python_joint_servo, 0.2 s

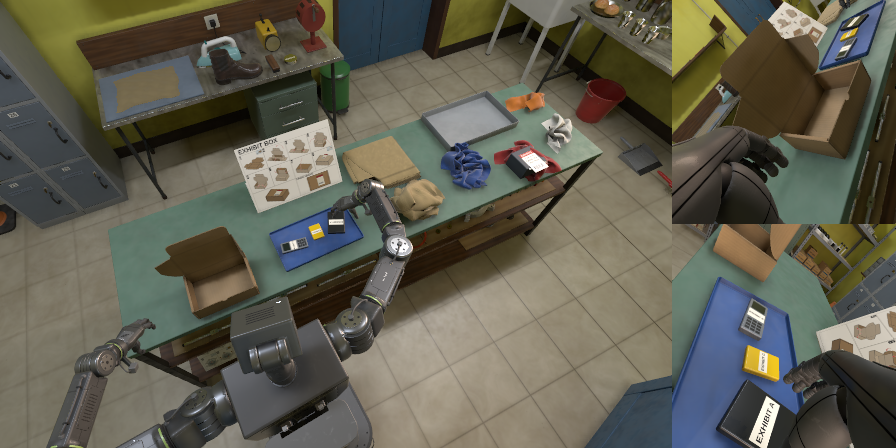R joints 67 60 -67 51 115 -74 -76, 558 -459 920, 0 1 -100, 53 85 0, 81, tips 12 -10 103, 18 88 105, 3 89 106, -11 89 103, -24 87 86. L joints 50 104 -55 125 109 -40 -20, 399 345 1024, 7 -5 -100, -80 60 -9, 61, tips 12 -3 104, 18 -77 105, 3 -76 105, -10 -77 102, -23 -79 90. Torso joints 728. Base. Camera -154 -49 2177, 47 -24 -85, -48 -88 -1
right.servo_j([1.165, 1.047, -1.163, 0.887, 2.012, -1.284, -1.319])
right.gripper.move(0.081)
right.move_thumb(0.012, -0.010, 0.103)
right.move_index(0.018, 0.088, 0.105)
right.move_middle(0.003, 0.089, 0.106)
right.move_ring(-0.011, 0.089, 0.103)
right.move_little(-0.024, 0.087, 0.086)
left.servo_j([0.872, 1.823, -0.968, 2.190, 1.896, -0.706, -0.357])
left.gripper.move(0.061)
left.move_thumb(0.012, -0.003, 0.104)
left.move_index(0.018, -0.077, 0.105)
left.move_middle(0.003, -0.076, 0.105)
left.move_ring(-0.010, -0.077, 0.102)
left.move_little(-0.023, -0.079, 0.090)
torso.move(0.728)
base.move(0.000, 0.000, 0.000)

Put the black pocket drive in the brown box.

right.servo_j([1.164, 1.055, -1.164, 0.907, 2.008, -1.274, -1.311])
right.move_thumb(0.012, -0.010, 0.104)
right.move_index(0.018, 0.087, 0.105)
left.servo_j([0.874, 1.826, -0.974, 2.185, 1.905, -0.703, -0.370])
left.move_thumb(0.013, -0.002, 0.104)
left.move_middle(0.003, -0.077, 0.105)
left.move_little(-0.023, -0.079, 0.091)
base.move(0.006, -0.037, 0.079)
